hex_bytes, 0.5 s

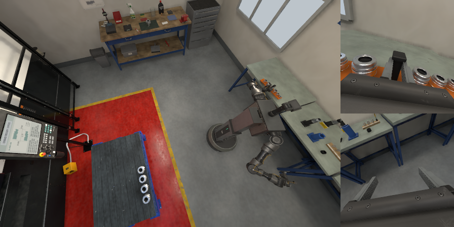R 1302 1485 -166, 83 56 3, 3 0 -100, 110. L 1631 1524 1119, 92 6 39, 39 0 -92, 21. Base. Camera 2422, -1 92 40, 100 1 0

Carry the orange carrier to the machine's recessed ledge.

8008008007FA7F77F8000C1E740758800800800FFF800800800
